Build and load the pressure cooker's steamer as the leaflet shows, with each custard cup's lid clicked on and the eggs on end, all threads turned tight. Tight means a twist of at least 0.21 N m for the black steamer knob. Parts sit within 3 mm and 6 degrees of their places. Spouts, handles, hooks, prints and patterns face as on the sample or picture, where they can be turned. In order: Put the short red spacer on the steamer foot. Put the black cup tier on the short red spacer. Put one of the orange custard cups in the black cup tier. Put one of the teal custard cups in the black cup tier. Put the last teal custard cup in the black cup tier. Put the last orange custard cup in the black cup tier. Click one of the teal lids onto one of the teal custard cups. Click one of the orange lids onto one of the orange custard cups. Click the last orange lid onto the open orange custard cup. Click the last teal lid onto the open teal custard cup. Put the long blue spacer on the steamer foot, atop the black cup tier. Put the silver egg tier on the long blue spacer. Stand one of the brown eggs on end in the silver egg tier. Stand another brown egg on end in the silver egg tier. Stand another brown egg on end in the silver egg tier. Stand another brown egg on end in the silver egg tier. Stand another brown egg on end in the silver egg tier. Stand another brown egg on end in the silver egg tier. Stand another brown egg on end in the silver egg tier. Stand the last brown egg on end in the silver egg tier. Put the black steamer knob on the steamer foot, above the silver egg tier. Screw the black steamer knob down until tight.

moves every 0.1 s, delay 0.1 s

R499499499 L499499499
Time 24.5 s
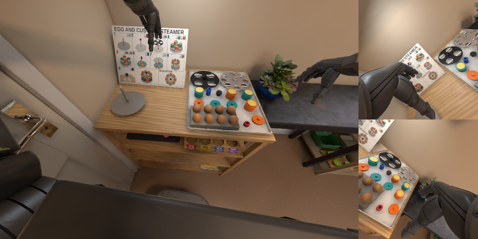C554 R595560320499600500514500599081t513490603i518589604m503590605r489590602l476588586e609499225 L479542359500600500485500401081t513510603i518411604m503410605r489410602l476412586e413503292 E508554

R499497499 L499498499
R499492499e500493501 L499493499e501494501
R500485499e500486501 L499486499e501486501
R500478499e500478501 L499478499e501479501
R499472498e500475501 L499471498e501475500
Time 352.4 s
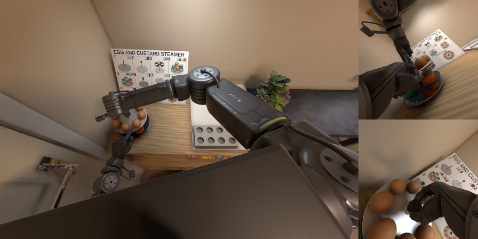C560 R435624329501600500459500591024t513522604i520560605m504558605r492534548l482534543e519568318 L441641299515577562510561422000t528435579i525407602m504467553r492468550l481468546e442612181 E485560

Li499506502
hold
Rt502515496i499493499m501491497r500501499l500501499
Rt502514496i499494499
R501498499500492500500t501507498i499497499m500495498
R500498500500478500500t500501500i500499500m499499500r500499501l500499501 Li498506501
R500498500500462500500t500499500i500501500m499500500
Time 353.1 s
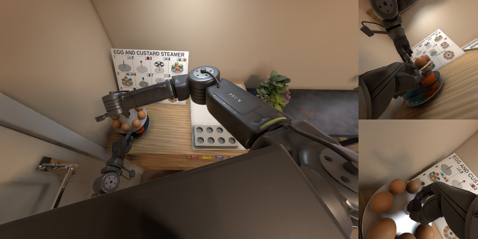C560 R434624329501600500455500589025t513522604i520561605m505558606r492535547l482535542e521567319 L441641299515577562510561422000t528435579i525407602m504467553r492468550l481468546e442612181 E485560

R501498500499449500500t500499500m500501500
R501499500499442500500t499498500i500502500m500502500e526488511 Li499507502
R501500500499439500500t499498500i500503500m500502499
R501499500499439501500t499495500i500505500m501504499r500500502l501499502 Li499508502
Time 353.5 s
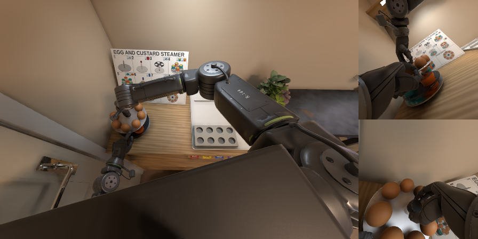C560 R434624329502600500412502547030t513519604i520563605m504561606r492534548l481534543e528564323 L440641299515577562510561422000t528435579i524408602m504467553r492468550l481468546e442612181 E485560

R500498501499440501500m501504499r500501504l501498502
R500498501499440502500i500501500m501503499r500500504l501499504
R499499500499438502500i500498500m501501500
R500499499499440502500i500497500m500499500r500500502 Li499507503
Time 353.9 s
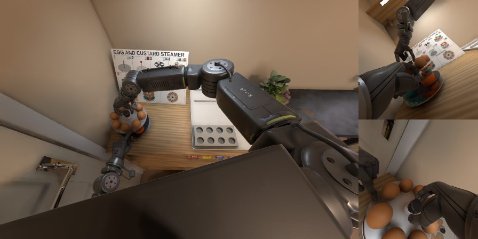C560 R434624330502600500403502477038t512515604i520567605m505565605r492534552l482532547e525568321 L441641299515577562510561422000t528435579i524408601m504467553r492468550l481468546e442613181 E485560

R500499497499445501500r500500502l500500502e448501477
R500499497499458501500
R500499498500475501500r500500502
R501499499l500500501
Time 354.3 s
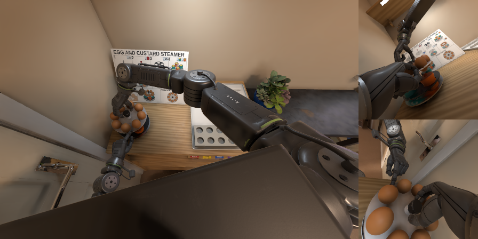C560 R434624330500600499435499424037t512515604i520564605m505564605r492534554l482533549e510568314 L441641299515577562510561422000t528435579i524408602m504467553r492468550l481468546e443612181 E485560

hold
Rt500504500i500495500m500496500
hold
Rt500504500i500495500m500496500
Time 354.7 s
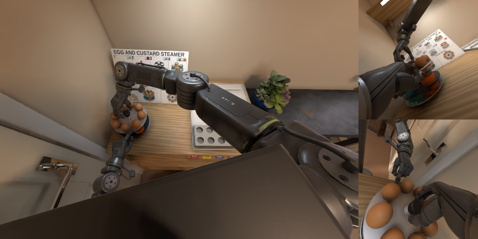C560 R434624330500600500437500422032t512517604i520561605m505562605r492534555l482532550e509568313 L441641299515577562510561422000t528435579i524408602m504467553r492468550l481468546e442612181 E485560

Rt500504500i500495500m500496500 Li499507502
Ri499500500m500496500
Rt500499500i500499500m501500500
Rt501513497i499493498m500495498r500500499
Rt503527491i499485496m500488495r500500497l500500498
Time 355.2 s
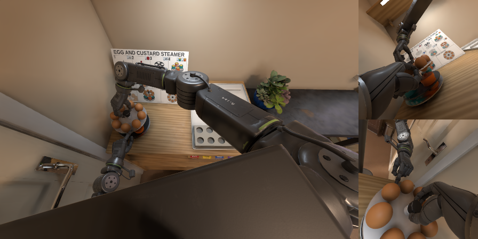C560 R434624330500600500437500422025t512521604i520558605m505558605r492534554l482532549e509568313 L441641299515577562510561422000t528435579i524408602m504467553r492468550l481468546e442612181 E485560

R501499499t505537483i498480493m499482492l501500498
hold
R501499499500501500500t505536483i497479493m499482492r500500498l501501498
R501501499500505500500r500500498e506498504 Li500507503
R501502499500512500500r500500498l500500498
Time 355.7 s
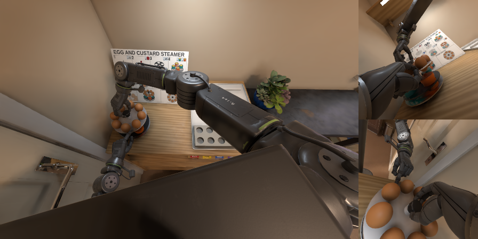C560 R434624330500600500436500423023t512522604i522557605m504558604r492534552l483533547e510567313 L441641299515577562510561422000t528435579i524408602m504467553r492468550l481468546e442612181 E485560

R501502500501522500500r499500498l500500498
R502502500500532500500
R502502500500540500500r500500498l500500498 Li499508502
R502502500500543501500e536489517
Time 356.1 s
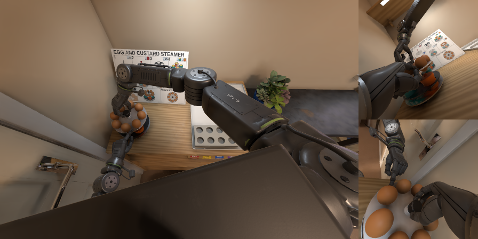C560 R434624330501600501418501443023t511522604i522557605m504558604r491534549l482533545e520567319 L440641299515577562510561422000t528435579i525407602m504467553r492468550l481468546e442613181 E485560

R502501500500542501500 Li499507502
R502501499500533501500t507536483r500501499l500501499
R501501499499520501500
hold
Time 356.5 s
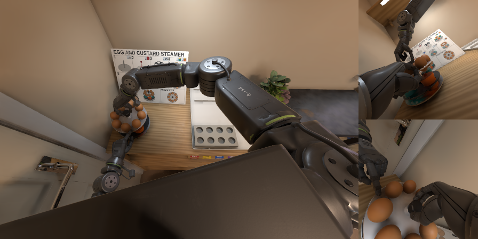C560 R434624330501600500401501485023t511522604i522557605m504558604r492535548l482534543e527561323 L440641299515577562510561422000t528435579i524407602m504467553r492468550l481468546e442613181 E485560

hold
Rt508536482i495480492r499501499l500501500
hold
Li499508502
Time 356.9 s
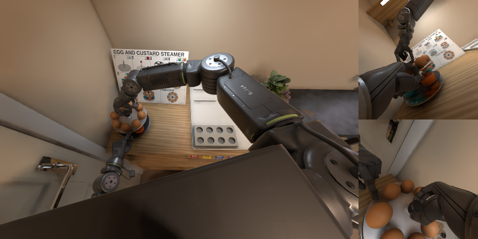C560 R434624330500600500401500490023t512522604i521557605m504558604r491536547l482535543e528561323 L440641299515577562510561422000t528435579i524407602m504467553r492468550l481468546e442613181 E485560

hold
hold
R501501500501502500500
R501501500501509500500e501491501
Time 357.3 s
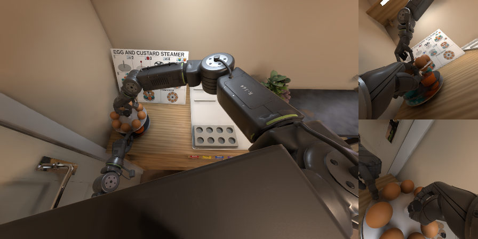C560 R434624330500600500401500490023t514522604i520558605m504557604r491536547l482535543e528561323 L440641299515577562510561422000t528435579i524408602m504467553r492468550l481468546e442613181 E485560

R501501500500519500500
R501501500500529500500
R501502499500534500500t504536483i497478492m501483493
R501501499500534500500
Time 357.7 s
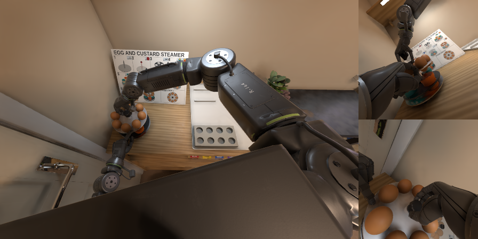C560 R434624330501600500401501513023t514522604i520558605m504557604r491536547l482535543e527556324 L441642299515577562510561422000t528435579i524408602m504467553r492468550l481468546e442613181 E485560

R501501499501530501500e495496499 Li499508503
R501501499501521501500
hold
hold
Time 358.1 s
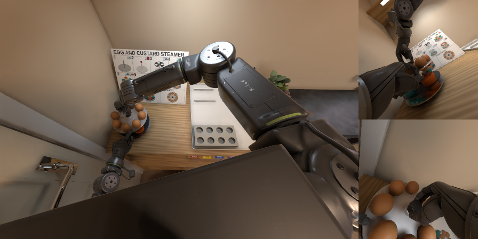C560 R434624330500600500411500545024t514522604i519558605m505558605r491536547l482535543e526554324 L440641299515577562510561422000t528435579i524407602m504467553r492468550l481468546e442612181 E485560

Rt504536483
hold
hold
hold
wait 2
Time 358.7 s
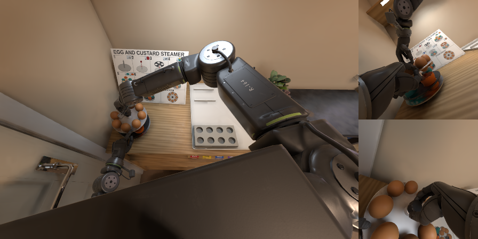C560 R434624330500600500411500545024t513522604i519558605m505558605r491536547l482535543e526554324 L440641299515577562510561422000t528435579i524408602m504467553r492468550l481468546e442612181 E485560

R501501500500509500500t503536483 Li498508502
R501501500500519500500
R501501500500530500500
R501501500500535500500
